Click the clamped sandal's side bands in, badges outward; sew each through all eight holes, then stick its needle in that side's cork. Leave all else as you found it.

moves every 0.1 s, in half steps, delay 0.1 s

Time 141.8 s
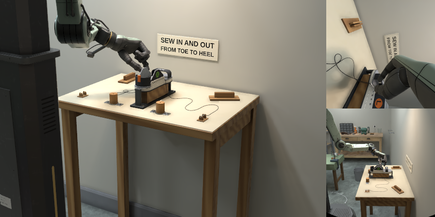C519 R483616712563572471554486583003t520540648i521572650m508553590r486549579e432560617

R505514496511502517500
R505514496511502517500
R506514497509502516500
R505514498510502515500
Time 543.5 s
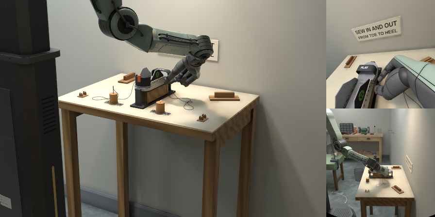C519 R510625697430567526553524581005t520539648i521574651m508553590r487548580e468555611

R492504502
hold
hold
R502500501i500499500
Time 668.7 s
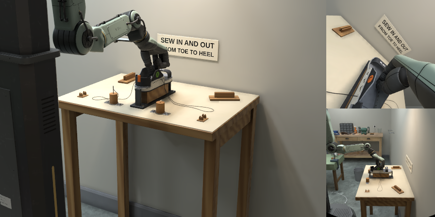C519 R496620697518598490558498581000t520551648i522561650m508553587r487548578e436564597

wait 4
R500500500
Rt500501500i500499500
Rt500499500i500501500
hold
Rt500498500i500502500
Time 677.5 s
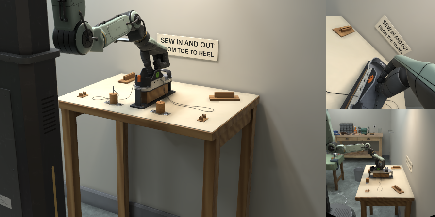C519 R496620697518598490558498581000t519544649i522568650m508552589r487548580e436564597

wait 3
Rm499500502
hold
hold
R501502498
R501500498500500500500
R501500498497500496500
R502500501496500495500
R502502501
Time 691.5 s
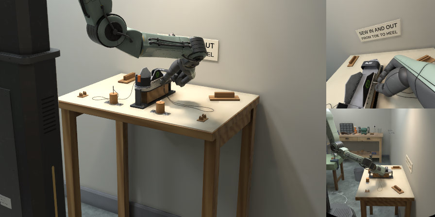C519 R505624692432567530554519582000t519546649i522569650m508552590r487549580e460559605

Ri500495500
Ri500497499
Rt501507498i501494498m500500497r500500498
Ri501494498m500499496r500500496
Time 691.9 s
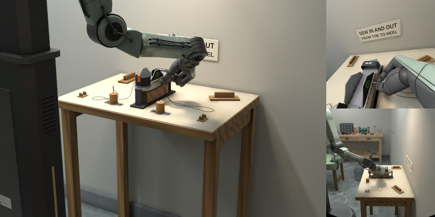C519 R506624692432567530554519582000t519547649i522566651m508552590r487549580e460559605

hold
Rm500500496r500500496
Rm500500496r500500497
hold
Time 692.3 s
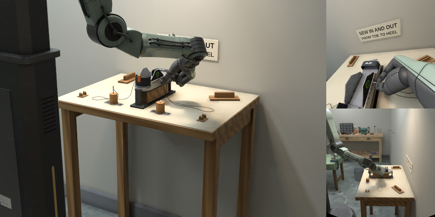C519 R506624692432567530554519582000t519548649i522566651m508552585r487549575e460559605

Rm500500497r500501497
hold
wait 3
R497500501
R496498503501500498500
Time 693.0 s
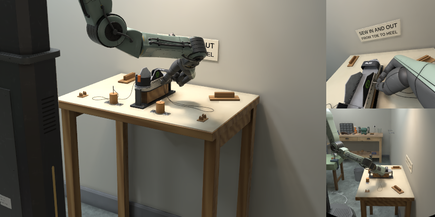C519 R506624692432567530554519582000t519548649i522566651m508552581r487550571e460559605

R496498503
R495498502
R495498502498500499500
R496500503
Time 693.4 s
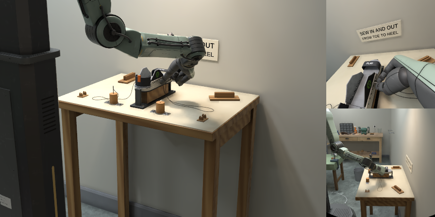C519 R505623692433568530555518582000t519548649i522566651m508552581r487550571e459559604

hold
R500500500
hold
hold
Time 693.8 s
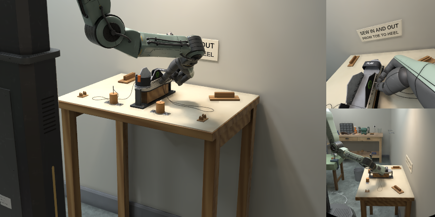C519 R504623692433568529555519582000t519548649i522566651m508552581r487550571e458559604

hold
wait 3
R497500501
hold
hold
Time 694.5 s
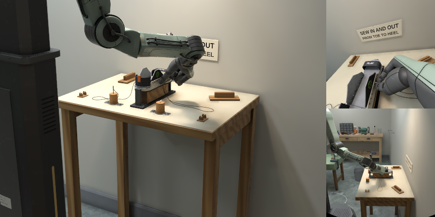C519 R504623692433568529555519582000t519548649i522566651m508552581r487550571e458559604

hold
R500500500t501505498i501495498m500501500
Rt501500499i501499499m500500503r500499504
Rt501495500i500503500r500499507
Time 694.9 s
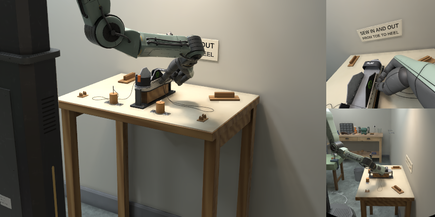C519 R504623692433568529555519582000t519548649i522566651m508552581r487550571e458559604

Rt500494500i499504500m500500507r500499507
Rt500494500i499504500m500500507r500500505
Rt500497500m500500503
Rm500500502
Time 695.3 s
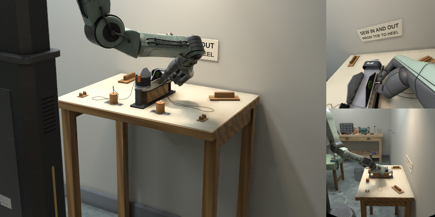C519 R504623692433568529555519582000t519542648i521570650m508552589r487549579e458559604

hold
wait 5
R500496500t500499500i500501500
R499492502
hold
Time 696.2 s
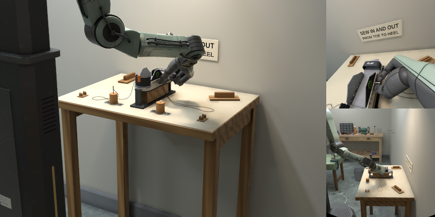C519 R504623693433568529555519582001t519541648i521571650m508552590r487549580e458559604

R500498500
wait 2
Rt500501500i500499500
Rt500504500i500495500
hold
Rt500504500i501495500
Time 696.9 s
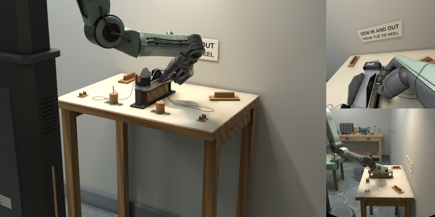C519 R504622693433568529555519582000t519542648i521570650m508552590r487549580e458559604

Rt500504500i501495500
Rt500504500i501495500
Rt500502500i500497500
Rt500504499i500494498m500500499r500500499
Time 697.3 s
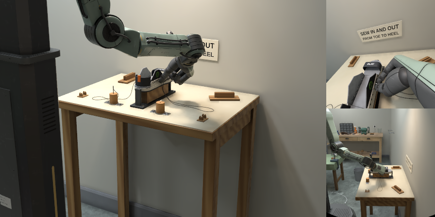C519 R504622693433568529555519582000t519546649i522565651m508552590r487549580e458559604

Rt501506498i501492497m500500496r500500496
hold
Ri501493498m500500496r500500496
Rm500500496r500500497
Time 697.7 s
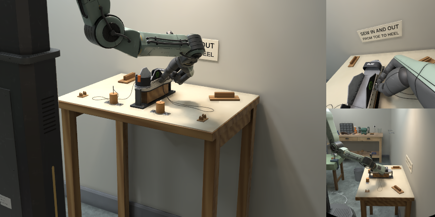C519 R504622693433568529555519582000t519546649i522563650m508552586r487549577e458559604

Rm500500496r500500497
hold
Rm500501497r499501498
hold
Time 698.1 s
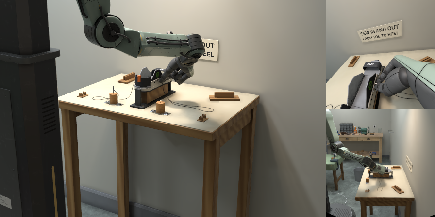C519 R504622693433568529555519582000t520546649i522563651m508552582r487549573e458559604

R500502500
R502504501
R502506501
R503506499
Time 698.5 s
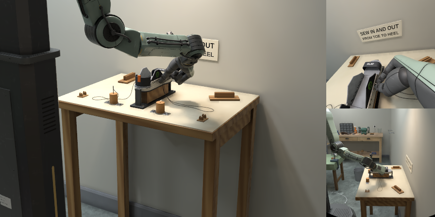C519 R504623693433568529555519582000t520546649i522563651m508553580r486550572e458559604

hold
hold
hold
hold
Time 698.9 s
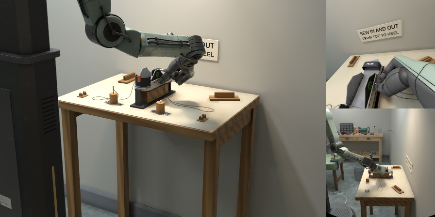C519 R504623693433568529555518582000t520545649i522563651m508553580r486550572e459559605

hold
hold
hold
hold
hold
R503502499
hold
R504502497
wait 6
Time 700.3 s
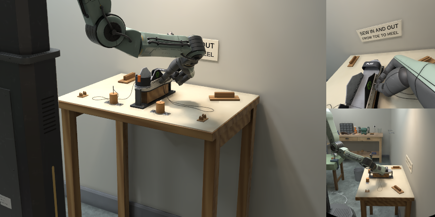C519 R505623693433568529555518582000t521545649i522563650m508553580r486550572e459559605

hold
hold
R503500499
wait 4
R503500499
hold
hold
hold
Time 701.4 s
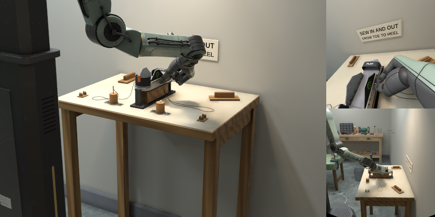C519 R505623693433568529555519582000t521545649i522563650m508553580r486550572e459559605

hold
hold
R500500500
hold
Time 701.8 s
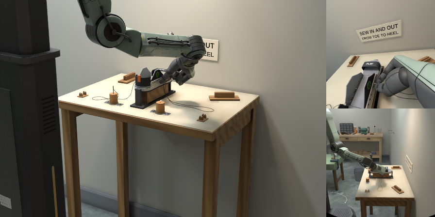C519 R505623693433568529555519582000t520545649i522563650m508553580r486550572e459559605

R500500500
hold
hold
Ri501495498m500500501
Rt500503499i500500499m500499504r500499503
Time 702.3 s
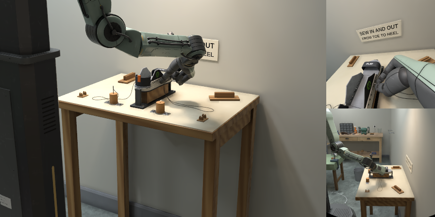C519 R505623693433568529555519582000t520545649i522563650m508553580r486550572e459559605

Rt499499500i499505500m500500507r500499506
Rt499497500i499506500m500500507r500499507
Rt500497500i500505500m500500506
Ri500503500
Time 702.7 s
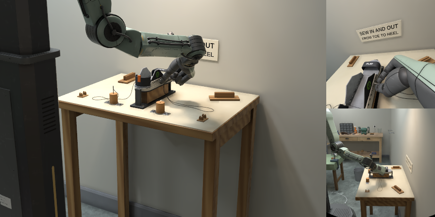C519 R505623693433568529555519582000t519545649i522567650m508553586r486549577e459559605

Ri500501500
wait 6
R510502494
R518504487
R513504484
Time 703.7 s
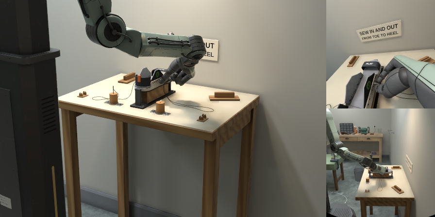C519 R506623692433568529555518582000t520543649i522570650m508553590r486549579e460559605

R505504482
R497502485
R491500488
hold
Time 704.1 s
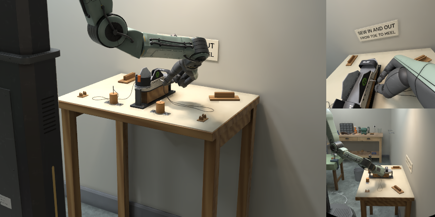C519 R508624689433568529555519582000t520543649i522570650m508553590r486549579e460559604

hold
hold
hold
hold
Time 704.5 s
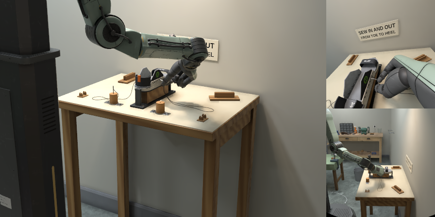C519 R507624688433568529555518582000t520543649i522570650m508553590r486549579e459559603

hold
hold
R501500503
hold
hold
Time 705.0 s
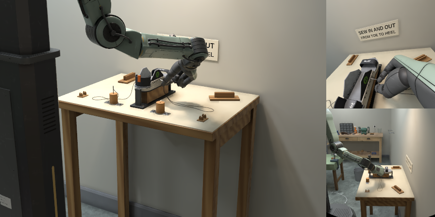C519 R507624688433568529555519582000t520543649i522570650m508553590r486549579e459559603

hold
hold
R497500501
hold
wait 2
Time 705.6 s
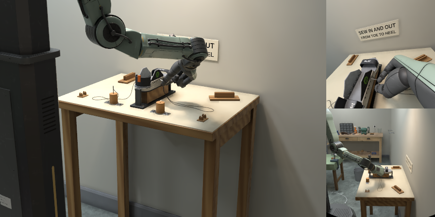C519 R506624688433568529555519582000t520543649i522570650m508553590r486549579e459559603

R500498500
hold
hold
hold
hold
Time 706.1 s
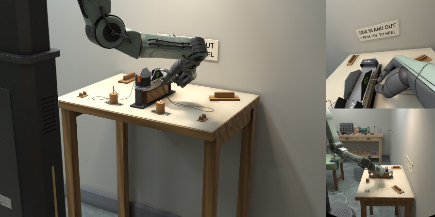C519 R506624688433568529555519582000t520543649i522570650m508553590r486549579e459559603

hold
R497500501
hold
hold
hold
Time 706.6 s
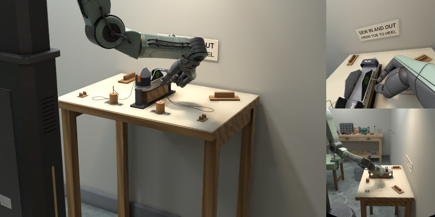C519 R506624688433568529555519582000t520543649i522570650m508553590r486549579e459559603

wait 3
R505490498499500497500
R509478496497500496500
R504474500493498487500
R497472505488498475500
